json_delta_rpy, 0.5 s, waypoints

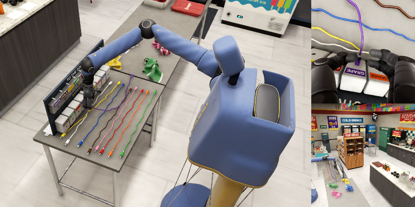R 907 -156 92, 3 0 -100, -17 99 0, 25, tips 0 -25 159, 15 23 160, -15 23 160. Base. Camera 150 1082 1547, 16 -69 -71, -95 -30 8

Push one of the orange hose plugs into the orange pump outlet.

{"arm": {"position": {"x": -133.2, "y": 126.3, "z": 8.8}, "rotation": {"roll": -0.3, "pitch": -1.1, "yaw": 34.0}, "grip": 0.16, "thumb": {"thumb_x": 0.0, "thumb_y": 0.4, "thumb_z": -0.2}, "index": {"index_x": 0.0, "index_y": -0.3, "index_z": -0.4}, "middle": {"middle_x": 0.0, "middle_y": -0.1, "middle_z": 0.1}}}
